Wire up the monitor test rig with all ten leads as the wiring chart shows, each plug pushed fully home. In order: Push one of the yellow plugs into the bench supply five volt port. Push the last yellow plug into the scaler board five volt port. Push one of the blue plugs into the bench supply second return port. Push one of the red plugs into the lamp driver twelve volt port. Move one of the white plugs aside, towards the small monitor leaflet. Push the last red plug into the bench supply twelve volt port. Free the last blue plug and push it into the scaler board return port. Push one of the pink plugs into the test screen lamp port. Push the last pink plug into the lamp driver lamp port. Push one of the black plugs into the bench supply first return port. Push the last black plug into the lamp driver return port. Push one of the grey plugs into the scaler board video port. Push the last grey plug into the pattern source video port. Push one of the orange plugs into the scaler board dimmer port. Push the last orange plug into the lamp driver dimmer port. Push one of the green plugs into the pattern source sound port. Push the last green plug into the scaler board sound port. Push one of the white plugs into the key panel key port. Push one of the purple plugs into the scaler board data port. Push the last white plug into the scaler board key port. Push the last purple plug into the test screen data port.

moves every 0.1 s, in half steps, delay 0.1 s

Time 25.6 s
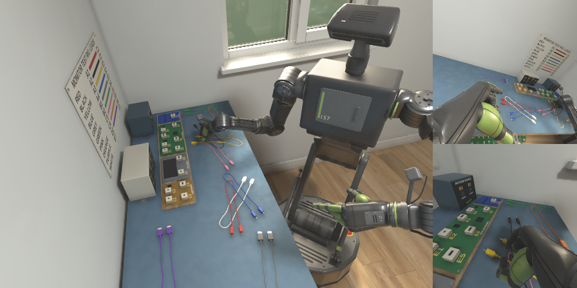C540 R461713517447585493487500599009t518530607i518564608m506544574r490540566l479539560e557703520 L569653365468550581593500537072t515512623i515394624m506457575r490460566l478461560e678647356

hold
hold
hold
R483508500500502497500
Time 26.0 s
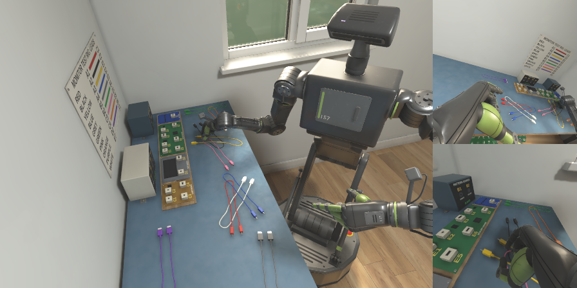C540 R462713517447585493487500599009t518530607i518564608m506544574r490540566l479539560e558703520 L569654365468550581593500537072t515512623i515394624m506457575r490460566l478461560e678647356

R466516500500506493500
R452522498501508488500
R450526499502510487500
R460532498503508490500
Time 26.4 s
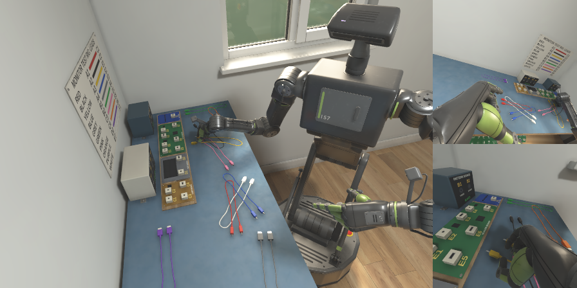C540 R454717517452588496492501600009t518530607i518564608m506544574r490540566l479539560e550703517 L569654365468550581593500537072t515512623i515394624m506457575r490460566l478461560e678647356

R477534498502506494500e475498490
R492528501
R499518502
R503512500
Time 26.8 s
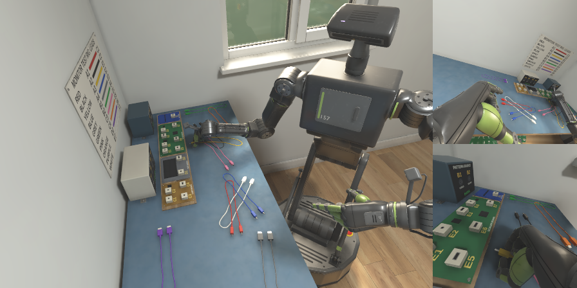C540 R450724517456590498496500600009t518530607i518564608m506544574r490540566l479539560e543703514 L569654365468550581593500537072t515512623i515394624m506457575r490460566l478461560e678647356

R503508500
R502504501
hold
hold
Rt500505500i501495500
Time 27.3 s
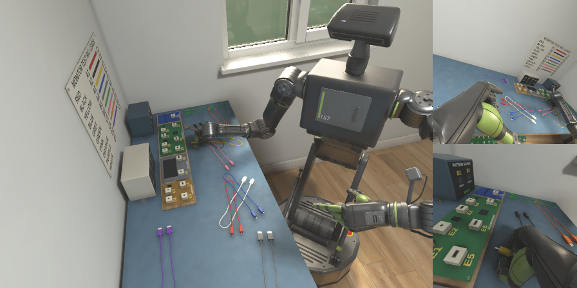C540 R450725517456590498496500600009t518530606i518564608m506544574r490540566l479539560e544703514 L569654365468550581593500537072t515512623i515394624m506457575r490460566l478461560e678647356

R500500503
Ri501495500
Ri500495500
R502500501t500499500i500499499
